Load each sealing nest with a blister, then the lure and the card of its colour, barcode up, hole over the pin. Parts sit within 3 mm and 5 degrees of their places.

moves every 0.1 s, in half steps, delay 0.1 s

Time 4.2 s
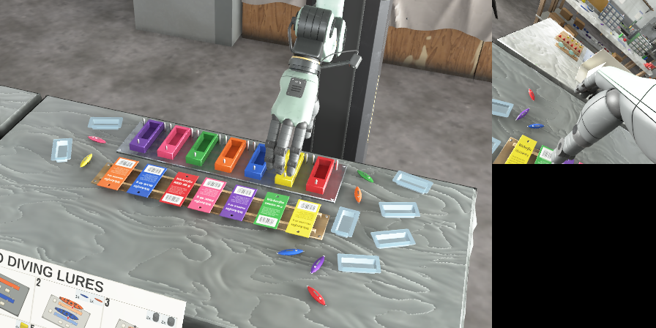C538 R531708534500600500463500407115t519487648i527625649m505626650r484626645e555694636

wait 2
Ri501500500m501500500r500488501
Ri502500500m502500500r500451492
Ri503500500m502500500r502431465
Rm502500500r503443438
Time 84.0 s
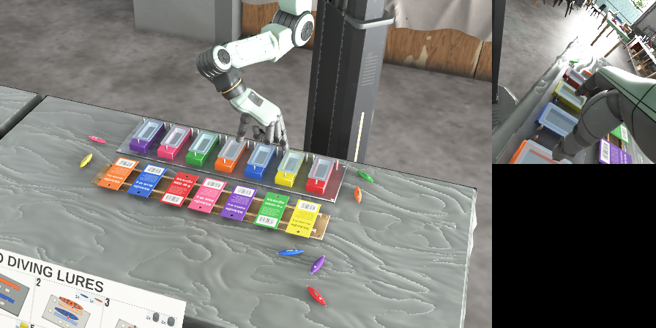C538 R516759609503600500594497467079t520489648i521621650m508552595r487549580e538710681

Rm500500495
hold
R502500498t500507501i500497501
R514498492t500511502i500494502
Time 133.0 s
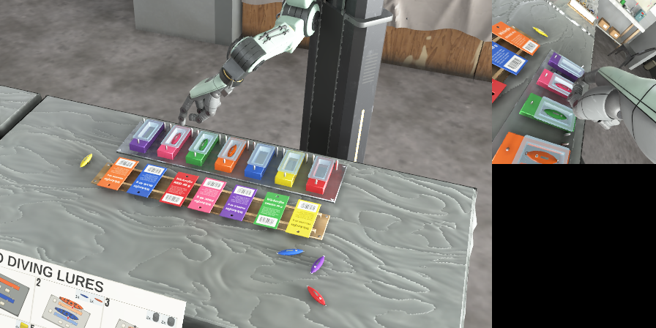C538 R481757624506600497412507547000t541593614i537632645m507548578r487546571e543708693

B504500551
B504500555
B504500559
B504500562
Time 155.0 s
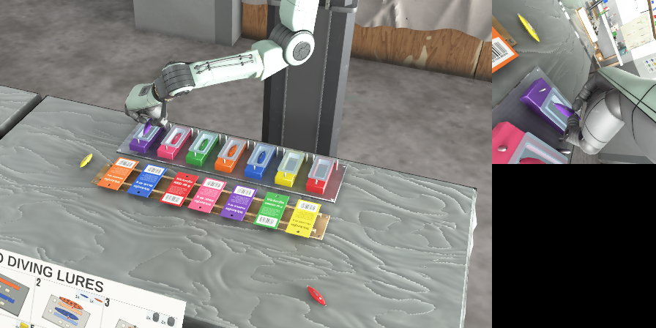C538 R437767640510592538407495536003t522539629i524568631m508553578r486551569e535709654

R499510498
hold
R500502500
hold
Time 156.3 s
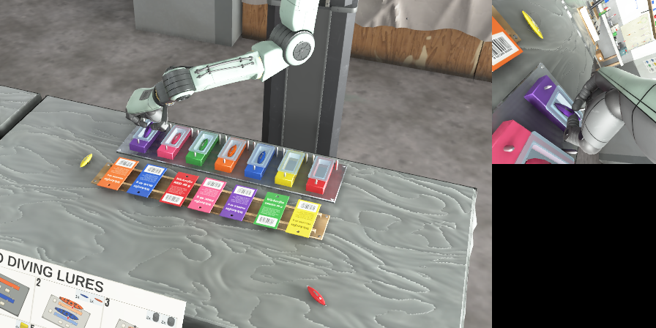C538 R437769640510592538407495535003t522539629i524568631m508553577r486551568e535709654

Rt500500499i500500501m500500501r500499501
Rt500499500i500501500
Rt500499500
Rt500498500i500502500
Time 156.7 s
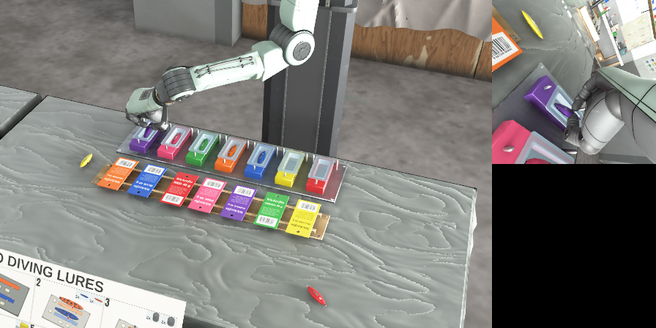C538 R437769640510592538407495536003t522538629i525568631m508553578r486551569e535709654

Ri499503500
R500496500t500494500i499507500
R501490502t500492502i498511500m500499505r500499505
R505486511t500496500i499507500m500499508r500499507
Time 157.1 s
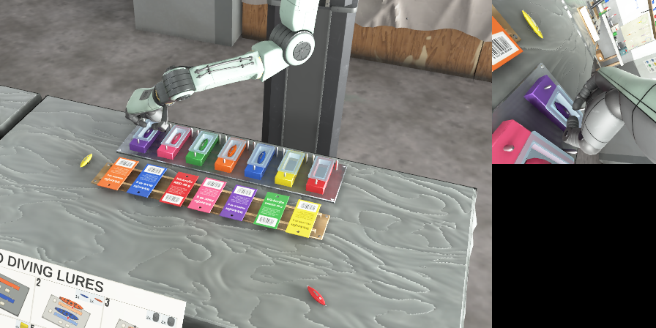C538 R437769640510592538407495535008t522535629i524572631m508553578r486551569e535709654

R509486520t500501500i500502500m500499508r500499507
R507492517t500503499m500500506r500499505
Rr500499503
Rt500502500m499500502
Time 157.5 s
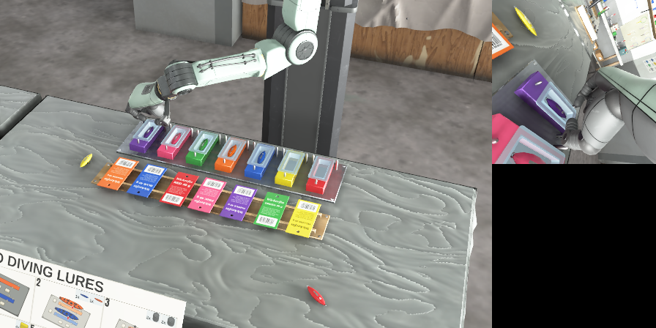C538 R438767643510592538407495535013t522533629i523578631m508552588r486549578e538709656

Rt500501500r500500501
hold
R500498500
hold
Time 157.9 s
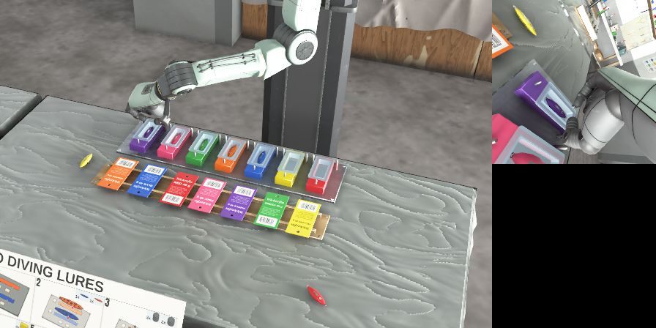C538 R438767643510592538407495535011t522535629i523578631m507552589r486548579e538709656

R500498500
hold
hold
R500490500
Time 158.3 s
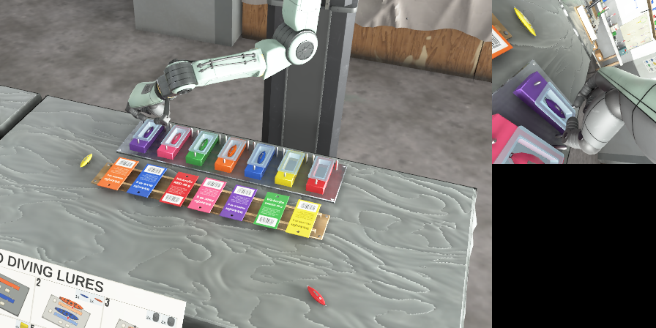C538 R438766643510592538407495535011t522535629i523578631m507552589r486548579e538709656

R500478500
R500468500
R500462500
R500466500
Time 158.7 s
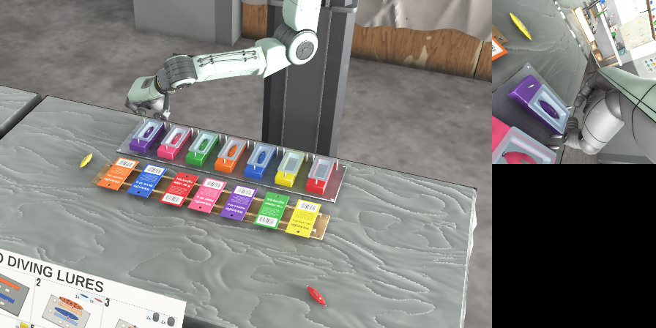C538 R438760643510592538407495535011t522535629i523578631m507552589r486548579e538709656

R500474500
hold
R500496500
hold
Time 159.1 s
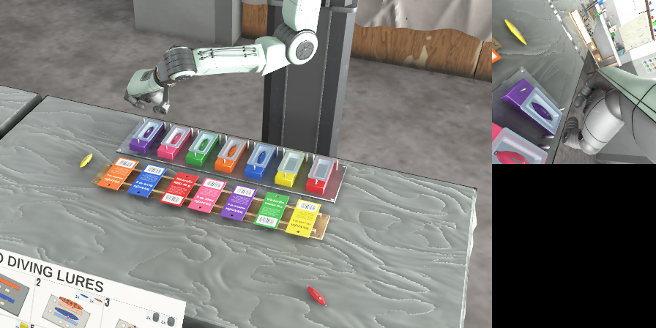C538 R438757643510592538407495535011t522535629i523578631m507552589r486548579e537709656

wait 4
R500502500
hold
hold
hold
B500500502
B501500508
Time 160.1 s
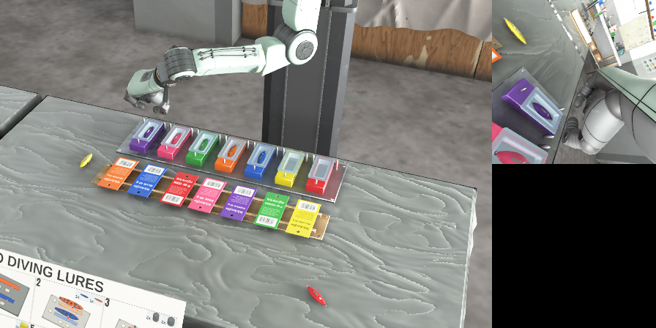C538 R438757643510592538407495535011t522535629i523578631m507552589r486548579e537709656

B501500516
B502500524
R501500497500498500500 B503500532
B504500539
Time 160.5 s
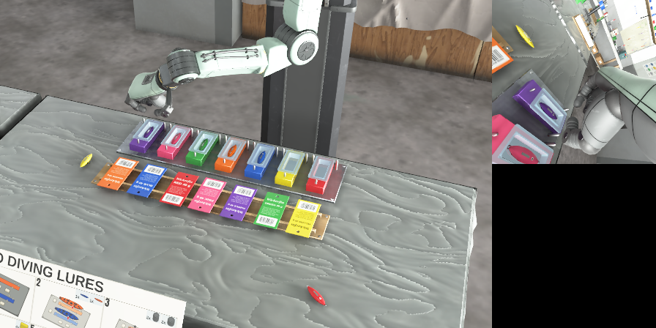C538 R440757636508592539405495530011t522535629i523578631m507552589r486548579e539709654

B504500546
B504500551
B505500556
B505500560
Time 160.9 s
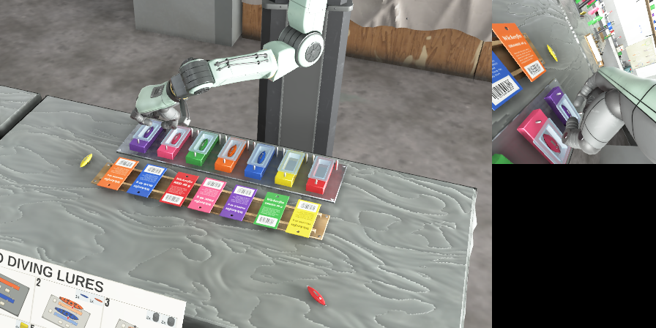C538 R447757619502592539401495515011t522535629i523578631m507552589r486548579e543709651

B506500563
R502500498 B506500565
B506500566
B505500566
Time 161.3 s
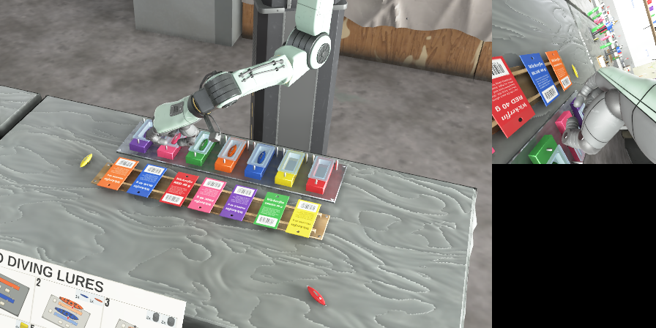C538 R461757598494592539400495496011t522535629i523578631m507552589r486548579e548709648

B506500565
B506500562
B505500559
B504500555
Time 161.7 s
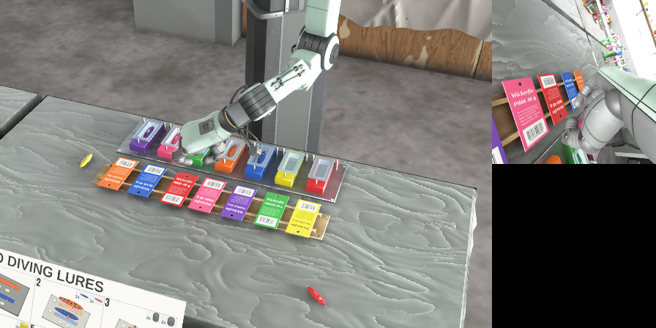C538 R476757582487592537402495479011t522535629i523578631m507552589r486548579e553709647

B504500549
R498498501 B504500543
B504500537
B503500530
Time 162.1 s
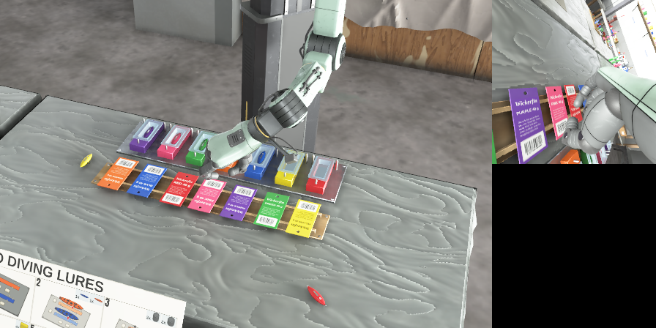C538 R493757569481592535407495462011t522535629i523578631m507552589r486548579e558709646

B502500522
R499500502 B501500514
B501500506
R497500501
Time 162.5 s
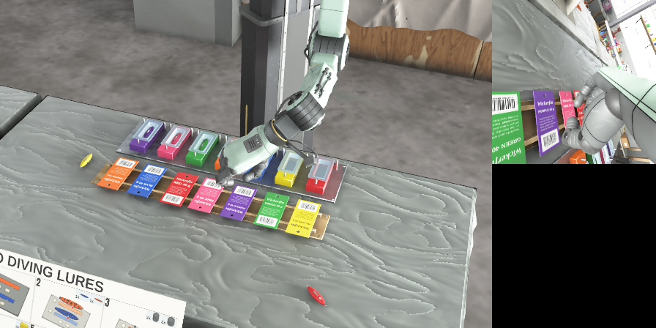C538 R500757565479592533410495457011t522535629i523578631m507552589r486548579e560709646

hold
hold
hold
R489500506498502499500t500498500i499502500
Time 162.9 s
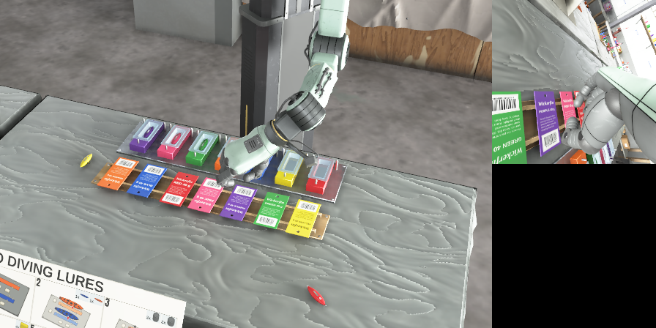C538 R500757565479592533410495457011t522535629i523578631m507552589r486548579e560709646

R470500514496506498500t500497500i499503500
R443500526494512498500
R419500537493516497500
R401502545490520498500
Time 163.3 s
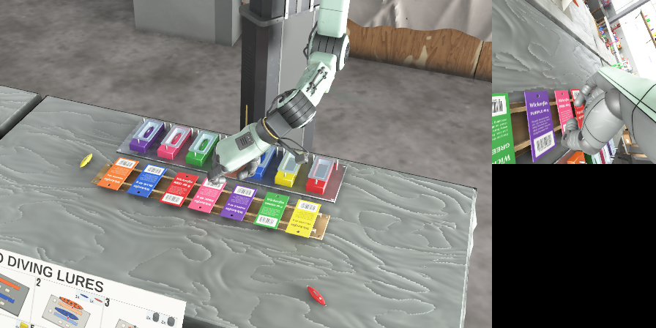C538 R491757569483593532407496463015t522532629i523581631m507552589r486548579e558709646

R388502550488522497500
R383500555487524499500
R383500557487524499500
R383500555487524499500
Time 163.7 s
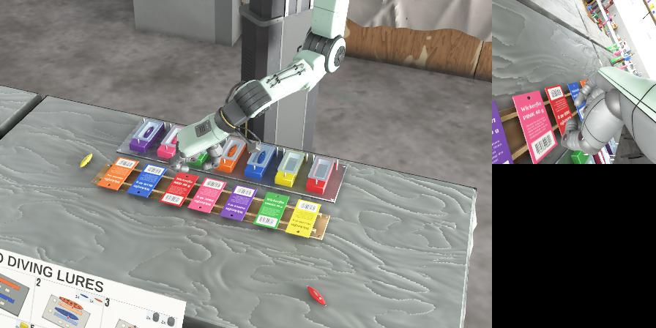C538 R466757580491596525402496480015t522532629i523581631m507552589r486548579e553709643

R383500555488524502500
R381500556488524503500
R383502555486524503500
R383500555488524503500
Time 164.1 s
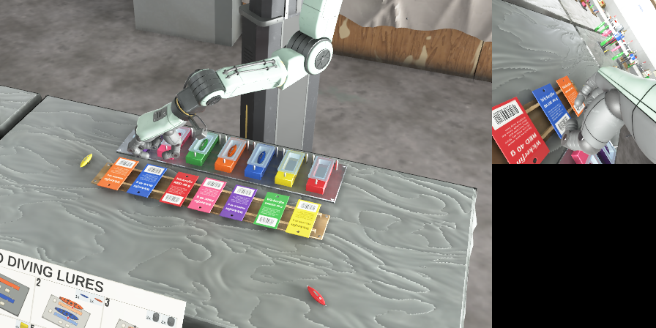C538 R441758592496598517400496499016t522532629i523581631m507552589r486548579e540706638

R383500555488524503500
R383500555488524503500
R386500554488524503500
R396500550490522504500
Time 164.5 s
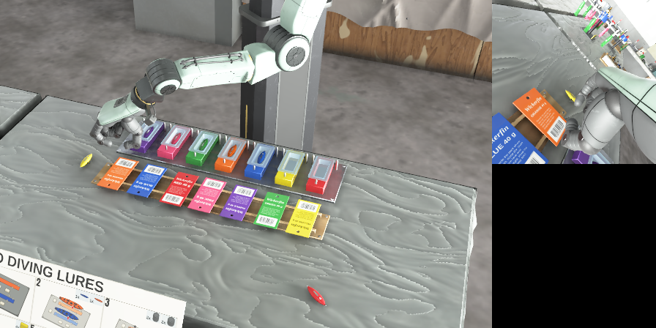C538 R419758602497600509401496515016t522532629i523581631m507552589r486548579e528702636

R413500541491520505500
R438510528493514506500
R463524517496508505500
R484544506
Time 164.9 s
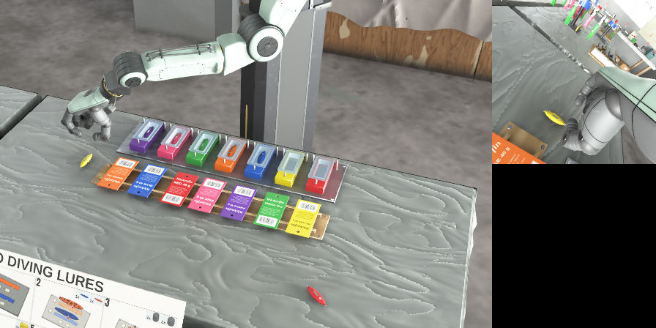C538 R398760612496600502405495530016t522532629i523581631m507552589r486548579e511694635

R496556500
R503550499
R503532499
R501514498
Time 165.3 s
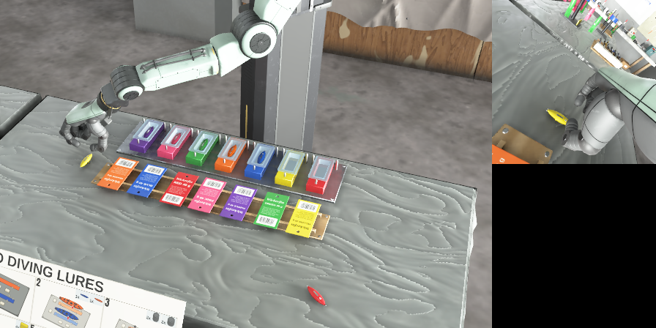C538 R397770612495600502405495531016t522532629i523581631m507552589r486548579e508692634

R502504501
hold
hold
R501508498
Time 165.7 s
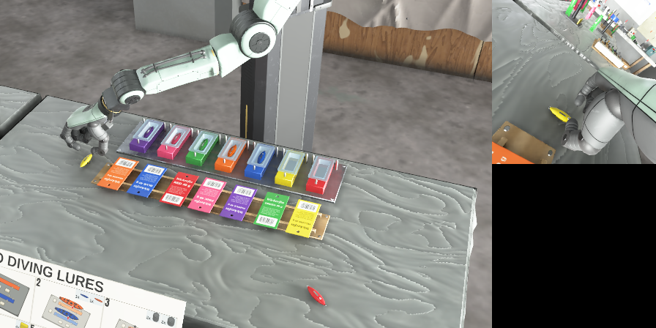C538 R397772612495600502405495531016t522532629i523581631m507552589r486548579e508692634

R501516498
R500520500
R502520501
R502518501
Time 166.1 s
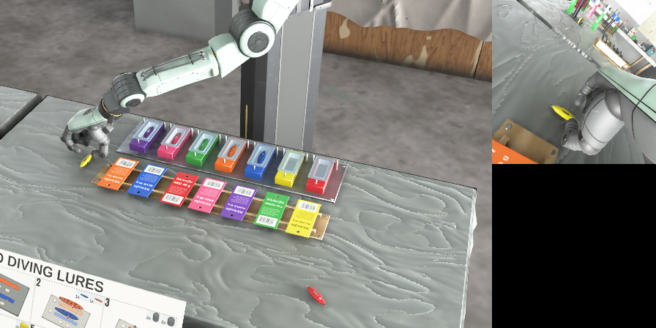C538 R397775612495600502405495531016t522532629i523581631m507552589r486548579e507691634

R500514500
hold
R500502500
hold
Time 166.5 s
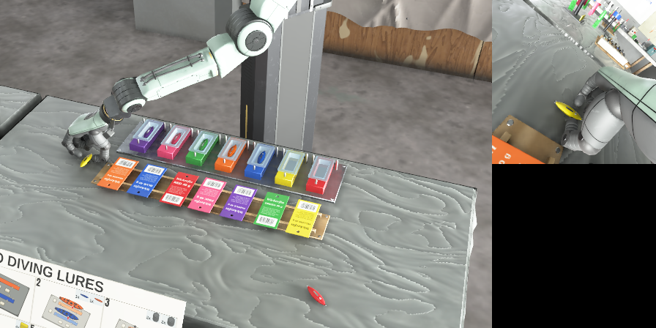C538 R397778612495600502405495531016t522532629i523581631m507552589r486548579e506691633

hold
R500500500500502500500t500502500i500498500
R500500500t500505500i501495500
Ri501495500
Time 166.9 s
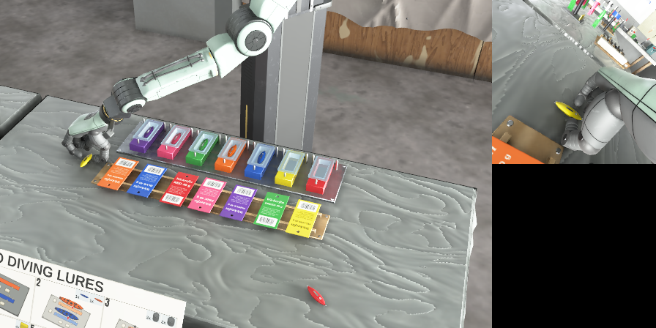C538 R397778612495600502405494532012t522534629i523579631m507552589r486548579e506690633

Ri501495500
Ri500495500
Rt500501500i500495500
Rt500502500i500495500
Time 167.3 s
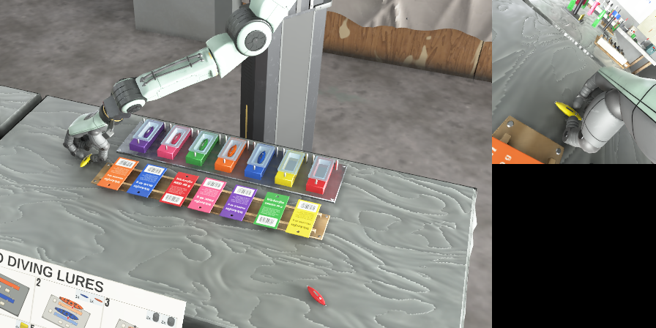C538 R397778612495600502405495532006t522537629i524573631m507552589r486548579e506690633

Rt500503500i501494500
Rt500503500i501494500
Rt500500499i500498499
Rt500502498i500497497m501501498r500500498
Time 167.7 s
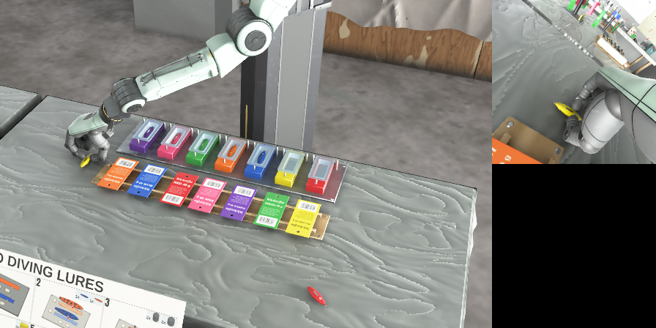C538 R397778612495600502405494532003t522538629i524569632m507552589r486548579e506690633

Rt501503498m501500496r500500496
Rt501505498i501496498
Rm500500496r500500497
R500500500m500500496r500500497
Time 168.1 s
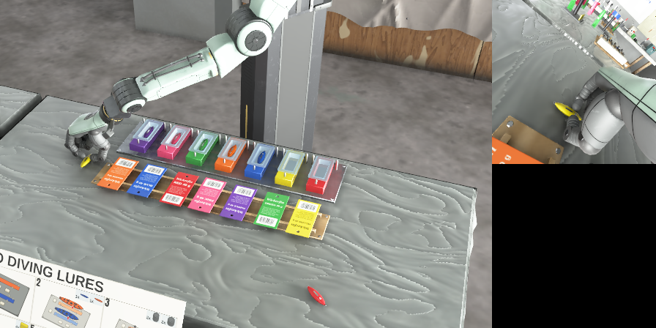C538 R397778612495600502405495532003t522538628i525569630m508552585r486548576e506690633

R500494500m500500496r500500497
R500488500m500500497r500501497
R500478500
R500468500m500501497r500501497
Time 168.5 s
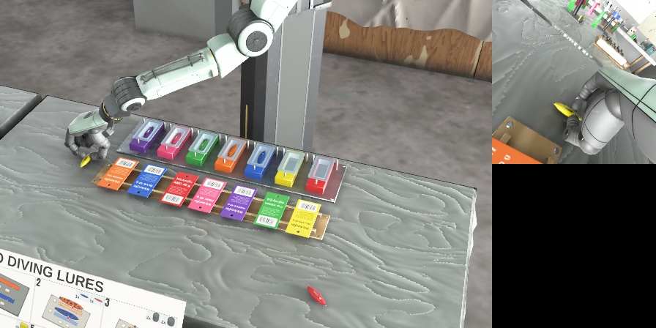C538 R397775612495600502405495532003t522539628i525569631m508552580r486549571e507691633

R500452500
R500440500
R505438498501496498500m500501499r500502499
R513444495501490498500
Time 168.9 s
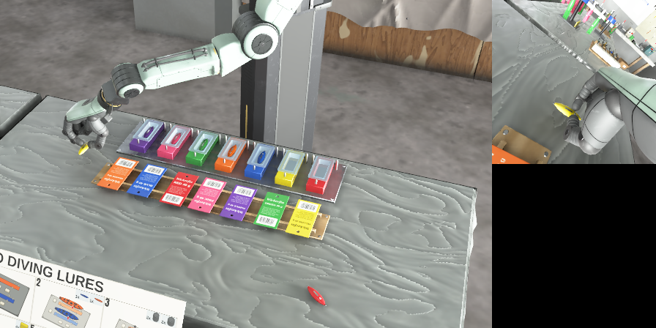C538 R398763612495600502405495530003t522539628i525569631m508554578r486550569e511694635

R528466490503478499500
R546484483504464500500
R567496476507448499500
R581498473509438499500
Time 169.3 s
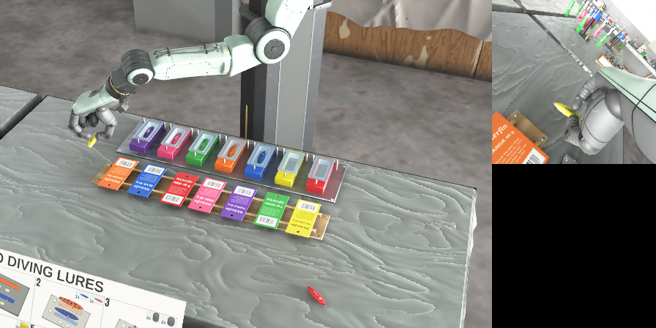C538 R407758608495600504400494504003t522539628i525569631m508554577r486552569e522700639

R587500474508436501500
R589502475506436500500
R591502475506436500500
R595502475506434502500
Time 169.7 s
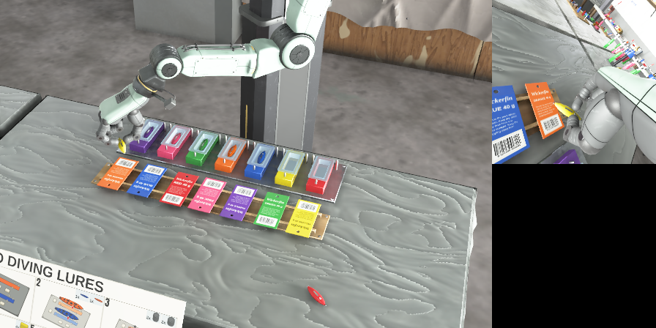C538 R427758603490599507410494456003t522539628i525569631m508554577r486552569e538707645

R599504477506434502500
R603502478506434502500
R605502482505432504500
R609502483504430506500
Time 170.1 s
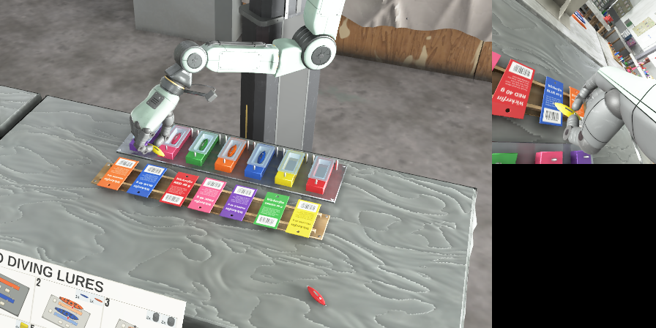C538 R446758598484598506438495422003t522539628i525569631m508554577r486552569e550709649

R612504487504430506500
R616504488502430505500
R617504491500430504500
R617502495500430506500
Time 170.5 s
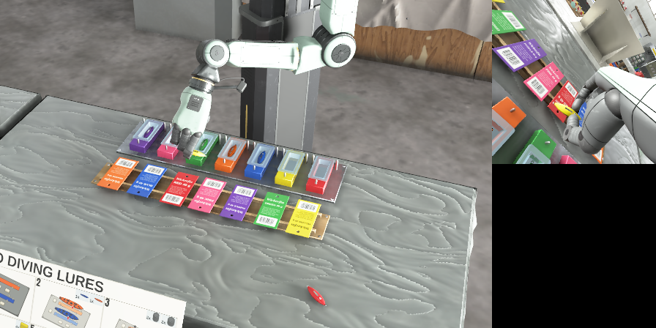C538 R471758595476597498487495401003t522539628i525569631m508554577r486552569e563710654

R618502498500430506500
R619504501498430506500
R618504504498430506500
R618504509496430505500
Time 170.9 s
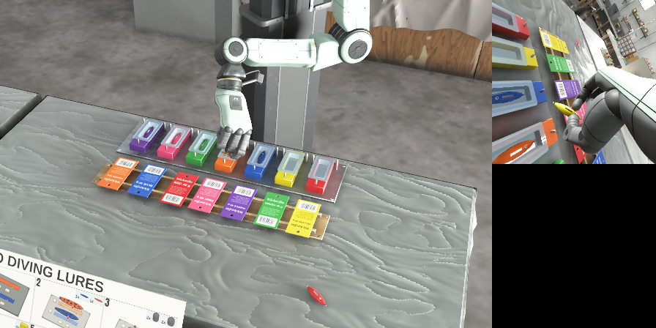C538 R500758594473595482545496411003t522539628i525569631m508554577r486552569e577708659

R618504513497430503500
R617504517497430503500
R605504518495434502500
R586504517496446500500
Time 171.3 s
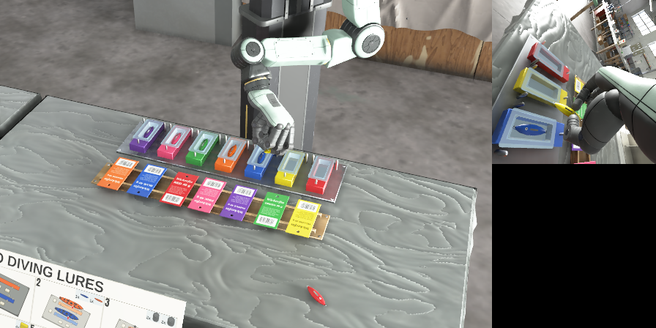C538 R525758597482593467584496445003t522539628i525569631m508554577r486552569e585706664

R564514514496460498500
R538528507499476497500
R520534504501488498500
R506532502
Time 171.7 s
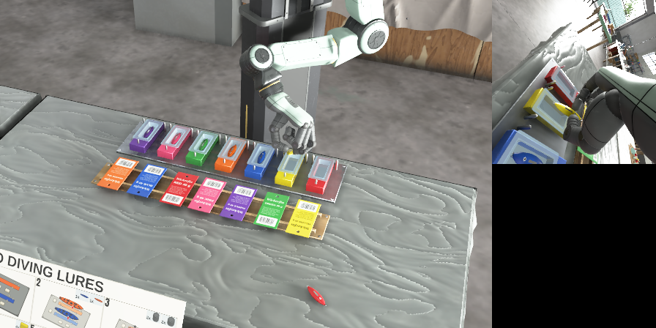C538 R535763598489592462593496464003t522539628i525569631m508554577r486552569e587706666

R502526501
R500522500
R500518500
R499514502
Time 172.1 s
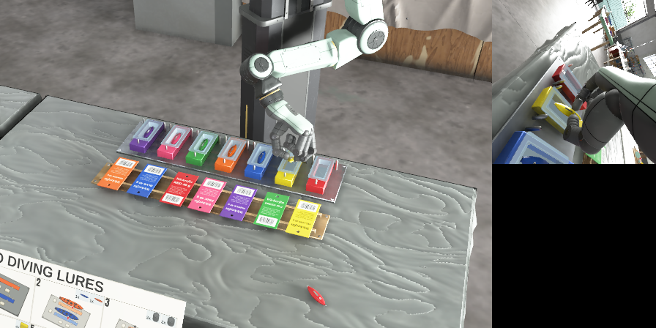C538 R535768598490592462593495464003t522539628i525569631m508554577r486552569e586706666

R499508502
hold
hold
hold
R500502500
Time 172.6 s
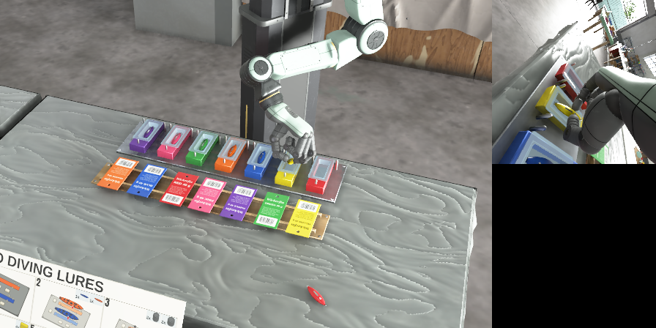C538 R535769599490592462593496464003t522539628i525569631m508554577r486552569e586706666

R498504499500498500500
hold
R500502500
hold
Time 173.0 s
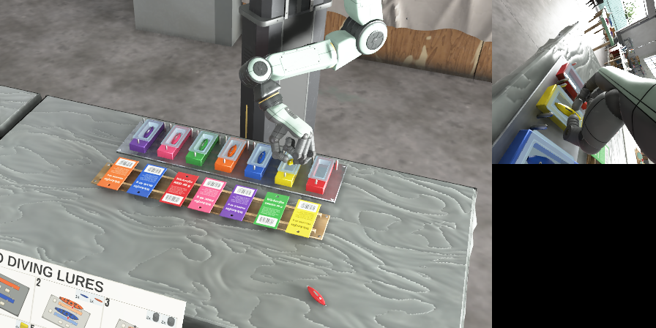C538 R535770598490592462594496465003t522539628i525569631m508554577r486552569e586706666

hold
Rt501503499i500497499
Rt500501500i500499500
Rt500499500i500501500
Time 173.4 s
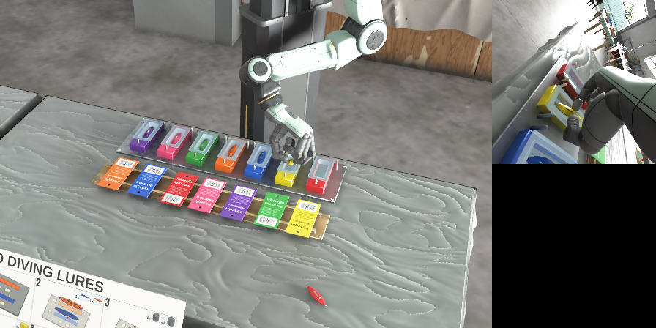C538 R535770599490592462594495465003t522539628i524569631m508554577r486552569e586706666

hold
Rt500498500i500502500
R501500498
R500496500t500496500i500504500
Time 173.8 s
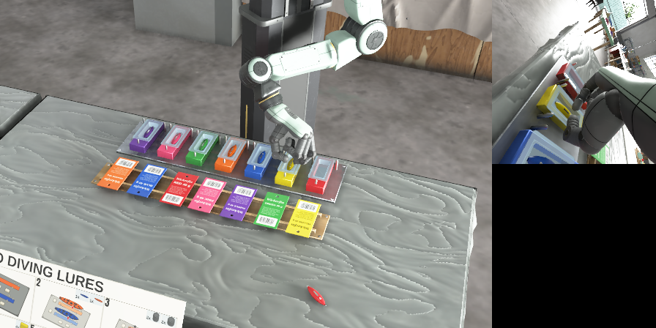C538 R535770598490592462594496465005t522537628i525570630m508554577r486552569e586706666

R499490497t500493501i499510500m500499504r500499503
R495486487t500496500i499508500m500499507r500498507
R492486479t500500501i499504500m500500507r500497508
R494490484t500502500m500500507r500499506
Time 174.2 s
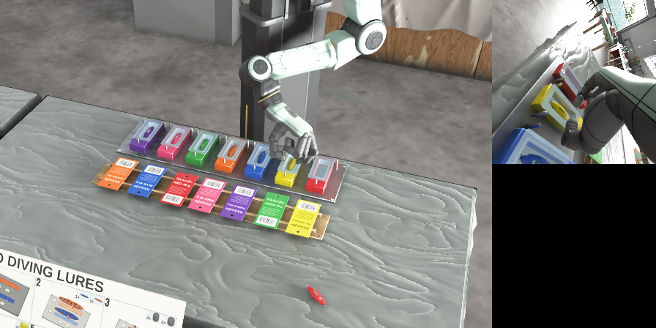C538 R535767597490592462594496465014t522532629i524579630m508553583r486550574e585706666

Rt500502500r500499504
Rm499499503
Rm499500502
Rm500500501
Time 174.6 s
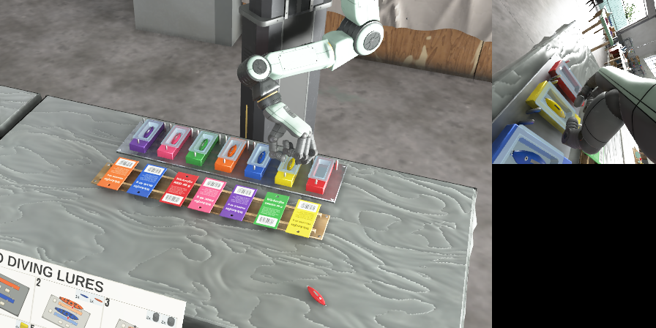C538 R534767595490592462594496465012t522535629i523578630m508553589r486548579e583706666

Rm500500501
R500494500t500497500i500503500
R500480500
R501466492500506500500
R503460477501514498500r500500501
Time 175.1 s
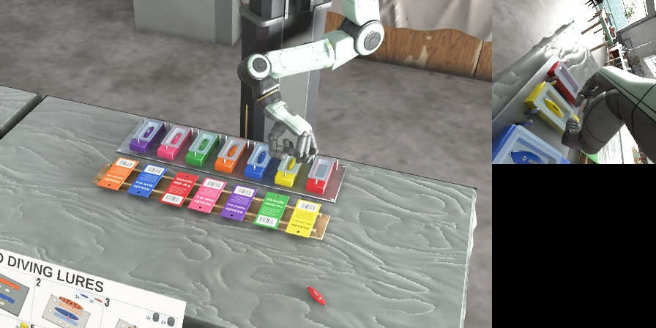C538 R534764595490592462593496464015t522532629i523581630m508552590r486548579e584706666

R505468457503526497500
R507486433506540496500
R508496421507548494500
R506500420505550493500
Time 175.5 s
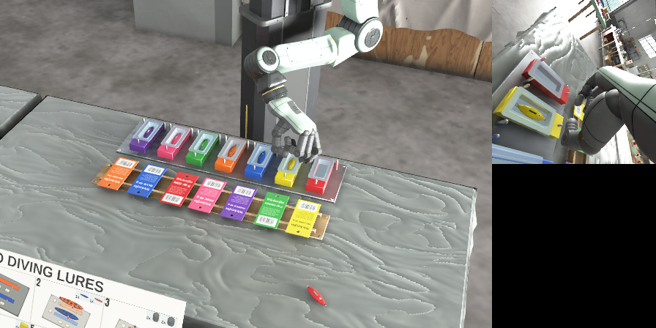C538 R535758584484594470582496443016t522532629i523581630m508552590r486548580e581706671

R505500422504548495500
R506500424502546494500
R505498426500546494500
R504498428500544494500
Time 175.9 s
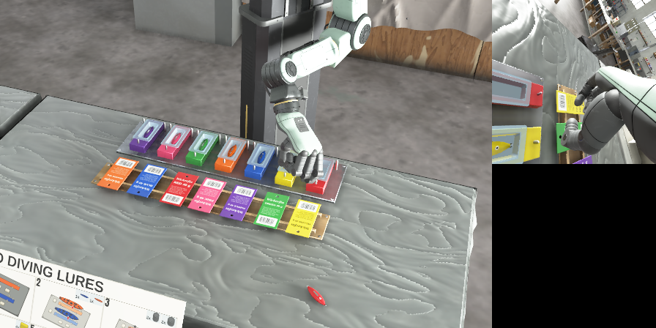C538 R536759568479596481556496417016t522532629i523581630m508552590r486548580e573707672

R505500431500542494500
R504500430500544494500
R504500430501544492500
R504498428501542492500
